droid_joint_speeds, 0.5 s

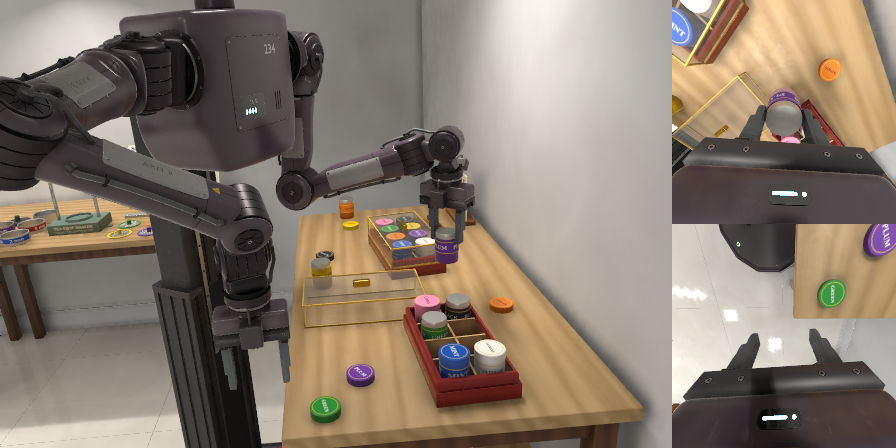R joints 78 70 -123 128 -55 -29 14, 261 -262 117, 0 0 -100, 81 58 0, 72. L joints -7 -3 11 117 -5 -110 -108, 396 274 174, 0 0 -100, 98 -20 0, 51. Torso joints 879. Base. Camera 737 -815 613, -47 82 -33, 88 47 -7

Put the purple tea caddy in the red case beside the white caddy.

[0.00, 0.00, 0.00, 0.00, 0.00, 0.00, 0.00, 0.35, 0.43, 0.03, -0.63, -0.47, 0.04, 0.02, 0.61, 0.63, 0.000, 0.000, 0.000, 0.000]
